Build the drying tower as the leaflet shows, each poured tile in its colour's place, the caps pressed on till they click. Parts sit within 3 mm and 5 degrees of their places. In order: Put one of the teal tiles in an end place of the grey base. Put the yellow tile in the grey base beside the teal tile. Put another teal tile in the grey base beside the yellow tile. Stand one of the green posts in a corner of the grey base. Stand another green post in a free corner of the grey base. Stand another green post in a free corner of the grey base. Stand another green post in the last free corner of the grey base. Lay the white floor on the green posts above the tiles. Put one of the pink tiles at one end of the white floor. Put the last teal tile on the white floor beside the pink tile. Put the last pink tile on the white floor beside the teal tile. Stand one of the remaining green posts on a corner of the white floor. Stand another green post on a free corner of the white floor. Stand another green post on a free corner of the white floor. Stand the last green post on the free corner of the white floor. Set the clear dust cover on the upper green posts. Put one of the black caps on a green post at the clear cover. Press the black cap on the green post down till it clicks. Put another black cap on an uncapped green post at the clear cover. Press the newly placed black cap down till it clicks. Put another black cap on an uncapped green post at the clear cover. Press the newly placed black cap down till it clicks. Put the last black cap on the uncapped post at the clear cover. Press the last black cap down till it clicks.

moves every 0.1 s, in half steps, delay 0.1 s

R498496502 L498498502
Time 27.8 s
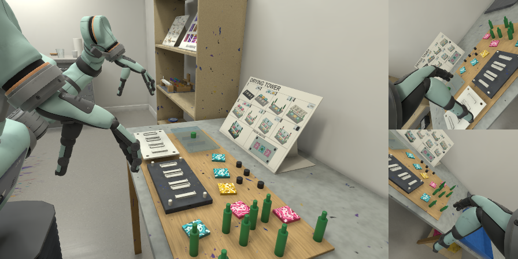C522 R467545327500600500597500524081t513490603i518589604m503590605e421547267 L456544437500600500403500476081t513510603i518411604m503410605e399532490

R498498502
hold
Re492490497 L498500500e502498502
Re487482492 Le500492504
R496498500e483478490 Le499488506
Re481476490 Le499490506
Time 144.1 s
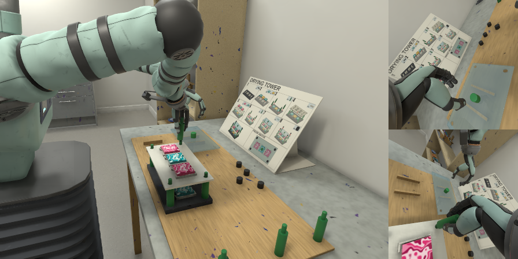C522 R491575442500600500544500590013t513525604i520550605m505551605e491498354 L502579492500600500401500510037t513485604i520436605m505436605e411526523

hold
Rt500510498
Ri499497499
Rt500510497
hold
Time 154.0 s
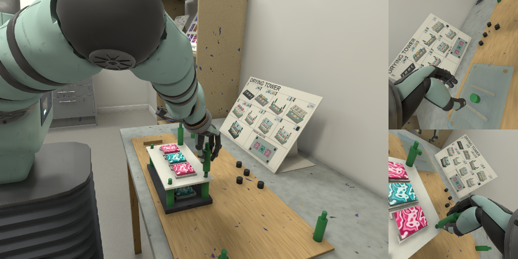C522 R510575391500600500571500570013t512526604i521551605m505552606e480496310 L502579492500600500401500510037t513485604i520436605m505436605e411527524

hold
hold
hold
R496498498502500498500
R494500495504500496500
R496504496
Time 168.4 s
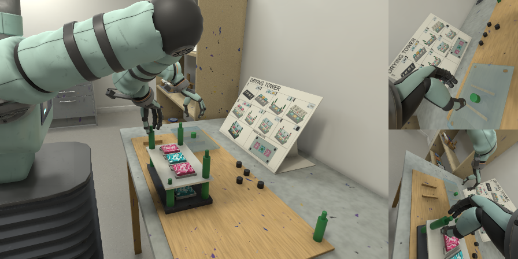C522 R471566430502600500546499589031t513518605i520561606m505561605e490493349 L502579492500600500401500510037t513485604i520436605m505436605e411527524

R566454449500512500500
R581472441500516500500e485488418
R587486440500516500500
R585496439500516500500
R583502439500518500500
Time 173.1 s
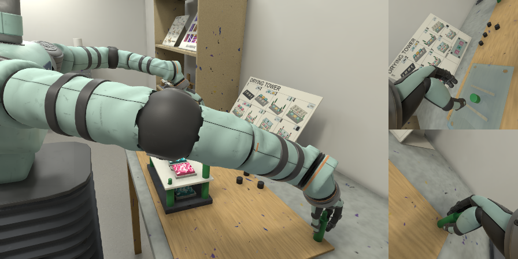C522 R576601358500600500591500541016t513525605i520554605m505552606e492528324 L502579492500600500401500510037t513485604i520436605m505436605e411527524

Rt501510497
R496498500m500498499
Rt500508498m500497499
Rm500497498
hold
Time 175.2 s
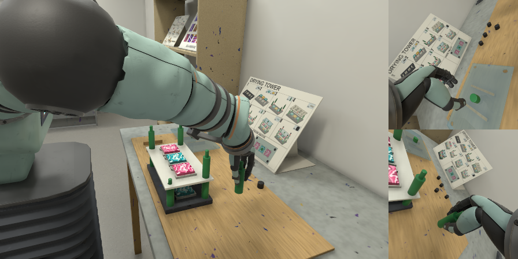C522 R523576372501600500560500580014t512527604i520553605m506553605e472503296 L502579492500600500401500510037t513485604i520436605m505436605e411527524

R396476528500470502500
R396480528500470502500
R398488529500472502500e493492495
R402498527500472502500e500492502
R423508521502478502500
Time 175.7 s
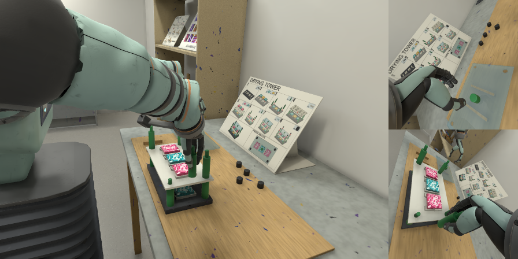C522 R496572380501600500536500593014t512527604i520553605m506553605e467501292 L502579492500600500401500510037t513485604i520436605m505436605e411527524

R454520513502488502500
R479518506500494502500
R490508501
hold
hold
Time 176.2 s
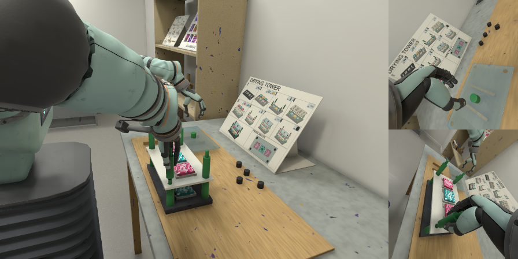C522 R487575382500600500528500596014t512527604i520553605m506553605e469502293 L502579492500600500401500510037t513485604i520436605m505436605e411527524

hold
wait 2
R500498500
hold
R500498500
hold
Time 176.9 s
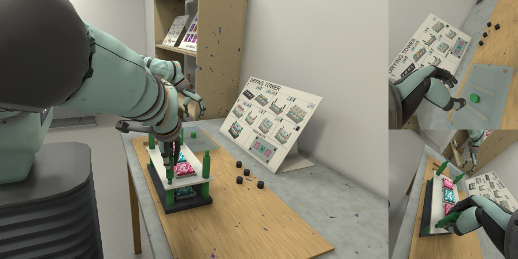C522 R487576382500600500528500596014t512527604i520553605m506553605e469502293 L502579492500600500401500510037t513485604i520436605m505436605e411527524

hold
hold
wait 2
R496498498502500498500
R494500497504498496500
R494504497504498496500
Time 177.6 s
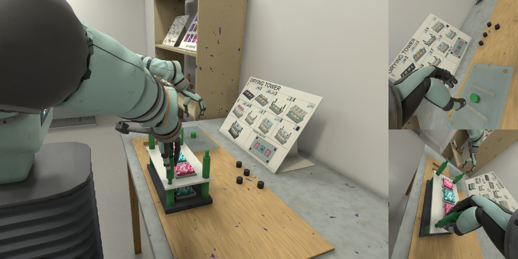C522 R487576382501600502527498596014t512527604i520553605m506553605e468503293 L502579492500600500401500510037t513485604i520436605m505436605e411527524

R496506498
R498508500
R498510500
R498508500
R498508500
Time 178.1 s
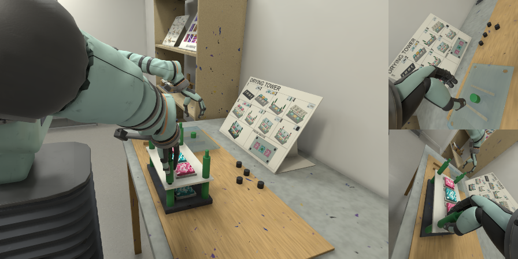C522 R487579382501600503527497596014t512527604i520553605m506553605e469504293 L502579492500600500401500510037t513485604i520436605m505436605e411527524

R498508500
hold
hold
hold
Rt501505499i500497499m500498499 L498512500500508500500
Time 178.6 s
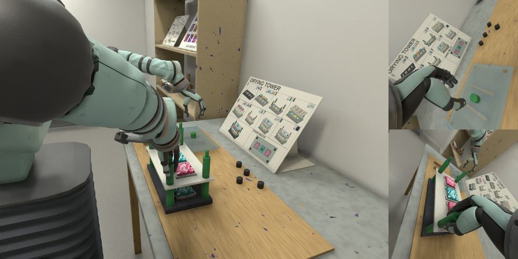C522 R487580382501600503527497596014t512527604i520553605m506553605e469504293 L502580492500600500401500511037t513485604i520436605m505436605e411527524

R498496500t500501500i500499500m500499500 L500528500500516500500
Rt500499500i500501500m500501500 L500546500500522500500
Rt500499500i500502500m500502500 L500560500500522500500
R498496500t500498500i500503500m500503500 L500552500500516500500
R498492500t500501500i500499500m500499500 L498534500
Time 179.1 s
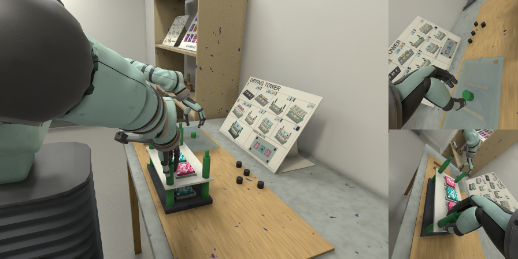C522 R487580382501600502527497596019t512525605i520556605m506555605e469504293 L503593492500600500404500528037t513485604i520436605m505436605e412535522

R496476500t500495500i500504500m500504500 L498516498
R496458500t500490500i500509500m500509500
R498440500i500508500
R500432496500502500500
R512444479500510500500
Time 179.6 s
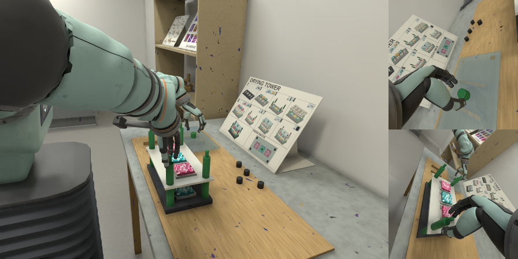C522 R488566380502600502528497596036t512515605i520564606m506564605e464501290 L503595492500600500404500528037t513485604i520436605m505436605e412536522

R529462459500520500500
R543474437500530502500
R555482422498536502500
R558488416498540502500
R560490414498540500500
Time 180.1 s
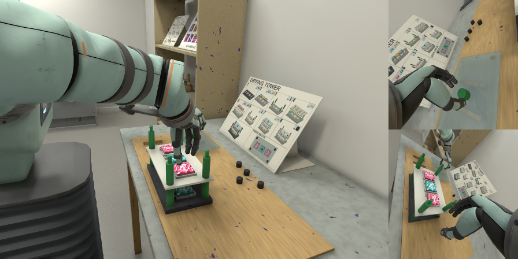C522 R500561363500600502554498584036t512515605i520564606m506564605e451501282 L503595492500600500404500528037t513485604i520436605m505436605e412536522

R560490414498540500500
R560492416498542500500
R558494418498540500500
R553496424498536500500
R541498444498528500500
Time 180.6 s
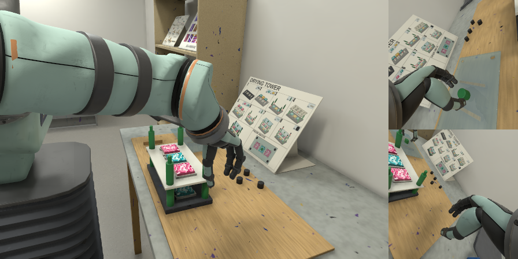C522 R517560341500600501581499559036t512515605i520564606m506564605e444501279 L503595492500600500404500528037t513485604i520436605m505436605e412536522

R526498463498518500500
R512496483498510500500
R500496496
hold
hold
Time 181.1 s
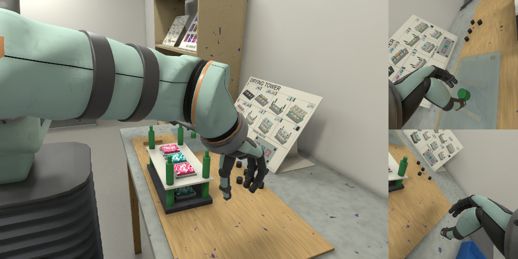C522 R520560336500600500586500551036t512515605i520564606m506564605e444501279 L503595492500600500404500528037t513485604i520436605m505436605e412536522

hold
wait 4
L496518502
L496536502t500497500i500502500m500502500
L496528500t500495500i500505500m500504500
L498512500
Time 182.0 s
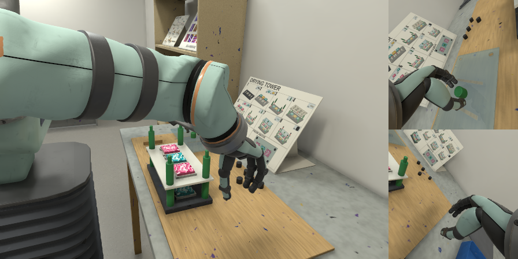C522 R520560336500600500586500551036t512515605i520564606m506564605e444501279 L502600492500600500404500528035t513484604i520437605m505437605e412539521

Lt500496500i500505500m500504500
Lt500496500i500505500m500504500
Lm500504500
Lt500497500i500505500m500504500
Lt500497500i500505500m500504500
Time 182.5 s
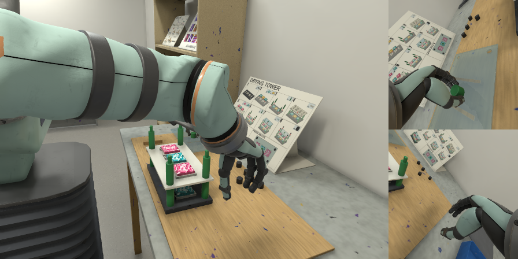C522 R520560336500600500586500551036t512515605i520564606m506564605e444501279 L502601492500600500404500528021t513478604i520445605m505444605e412540521

Lt500496500i500501500m500504500
Lt500501500i500499500m500504500
Lt500499500i500501500m500500501
Lt500492498i499506499m500502499
Lt501486497i499508498m500505498
Lt501487497
Lt501487497i499507498m500505498
L498496500t501487496
L498484500t501486496i499508498
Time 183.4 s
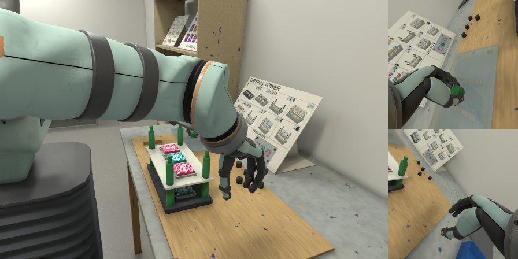C522 R520560336500600500586500551036t512515605i520564606m506564605e444501279 L502601492500600500404500528017t513477604i520447606m506447605e412540521

L498470500m499506498
L496452500t502485495i498509497m499507497
L496434498t502483494i498510496m499508496
L497422492t502482494
L496416485
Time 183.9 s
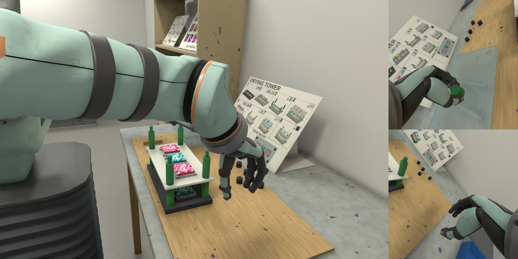C522 R520560336500600500586500551036t512515605i520564606m506564605e444501279 L502590492500600500404500528016t513476604i520447605m505447605e411533523

L493418477m500507497
L491420469
L491424459
L490430450e511458493
L486440442
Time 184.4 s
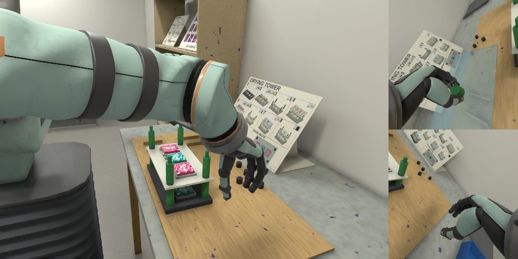C522 R520560336500600500586500551036t512515605i520564606m506564605e444501279 L501569483500600500404500528016t513476604i520447605m505447605e413521523

L485446434
L486456428
L486464426
L485470422
L483476420
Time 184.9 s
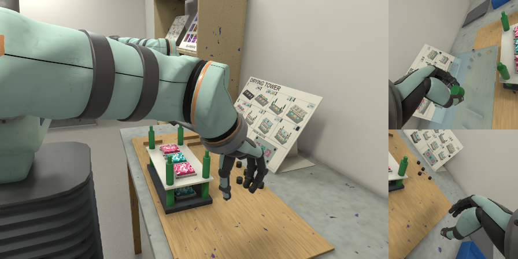C522 R520560336500600500586500551036t512515605i520564606m506564605e444501279 L498557463500600500404500528016t513476604i520447605m505447605e420514518

L481484419
L483488420
L483492418
L483498418
L483502420498500498500
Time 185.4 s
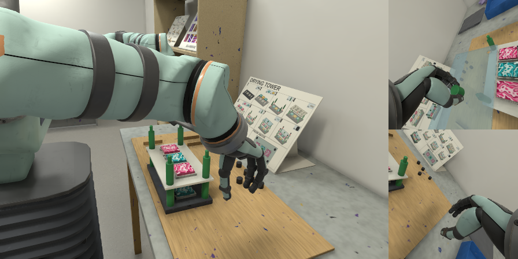C522 R520560336500600500586500551036t512515605i520564606m506564605e444501279 L494555440500600501404500528016t513476604i520447605m505447605e431510508

L483504420
L481510421
L482514426
L485516434
L488518446
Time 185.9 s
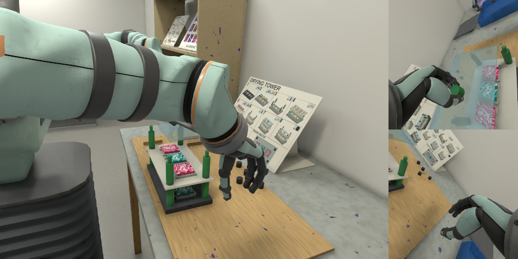C522 R520560335500600500586500551036t512515605i520564606m506564605e444501279 L490559418500600500404500528016t513476604i520447605m505447605e441510494

L490518467
L494514485
L496506496
hold
L496496502
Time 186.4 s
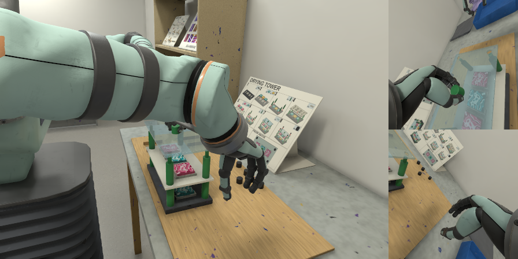C522 R520560336500600500586500551036t512515605i520564606m506564605e444501279 L489563411500600500404501528016t513476604i520447605m505447605e444512490

hold
hold
hold
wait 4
L498494504
hold
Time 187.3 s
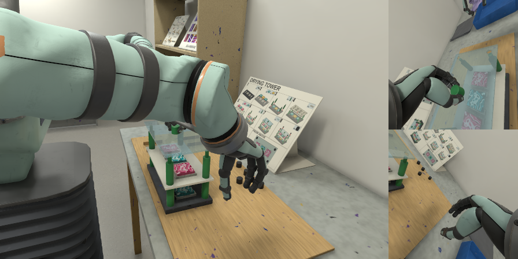C522 R520560335500600500586500551036t512515605i520564606m506564605e444501279 L489563412501600500404501528016t513476604i520447605m505447605e444512490

hold
hold
L498498500500500502500
hold
L500502500502502502500
L498504502
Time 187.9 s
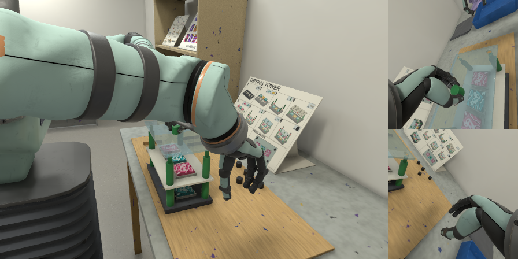C522 R520560335500600500586500551036t512515605i520564606m506564605e444501279 L489564412499600500404499528016t513476604i520447605m505447605e444512490

L496506502
L498506502
L498506502
L496508502
L496508500
